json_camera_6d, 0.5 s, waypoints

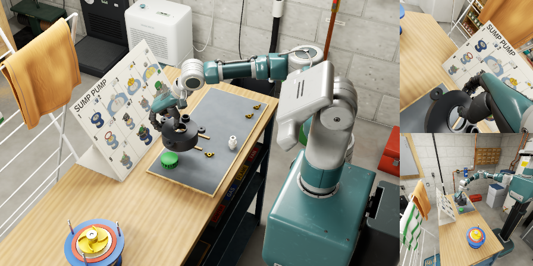R -105 -21 1513, 10 72 69, -98 -2 17, 32, tips 16 23 124, 24 70 125, 6 70 125, -10 43 55, -22 41 51. Base. Camera 1194, -1 -72 -70
{"arm": {"position": [-0.105, -0.021, 1.513], "rotation": [-0.142, 0.692, -0.707, -0.984, -0.023, 0.174], "gripper": 0.032, "thumb": [0.016, 0.023, 0.124], "index": [0.024, 0.070, 0.125], "middle": [0.006, 0.070, 0.125], "ring": [-0.010, 0.043, 0.055], "little": [-0.022, 0.041, 0.051]}, "base": [0.000, 0.000, 0.000]}

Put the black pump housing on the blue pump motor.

{"arm": {"position": [-0.198, 0.058, 1.357], "rotation": [-0.026, 0.695, -0.718, -0.992, 0.069, 0.102], "gripper": 0.017, "thumb": [0.016, 0.039, 0.120], "index": [0.023, 0.061, 0.123], "middle": [0.006, 0.063, 0.122], "ring": [-0.010, 0.043, 0.056], "little": [-0.021, 0.041, 0.051]}, "base": [0.000, 0.000, 0.000]}
